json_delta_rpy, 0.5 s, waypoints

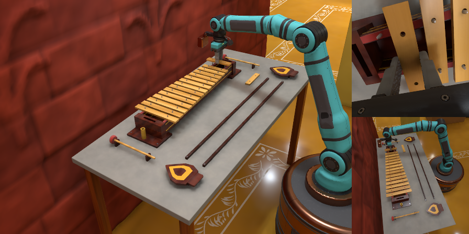R 637 -555 889, 0 0 -100, 51 86 0, 29. Base. Camera 643 1367 1800, 11 -82 -56, -99 -10 -5

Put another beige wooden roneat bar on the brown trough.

{"arm": {"position": {"x": 1.0, "y": 1.7, "z": -28.7}, "rotation": {"roll": 0.3, "pitch": -0.2, "yaw": 0.0}, "grip": 0.00}, "base": {"forward": 0.2, "left": 0.1, "turn_left": 0.0}}
